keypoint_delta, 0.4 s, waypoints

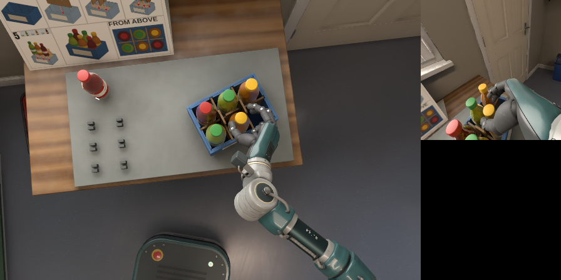R 74 957 156, -47 64 60, 79 0 62, 43, tips 15 18 124, 24 76 126, 6 76 125, -10 41 65, -22 40 57. Base. Camera 1155, 0 99 11, 100 0 0

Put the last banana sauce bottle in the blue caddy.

R425461520495499497502500503t500500500i500500500m500500500r500500500l501500502 B500500500
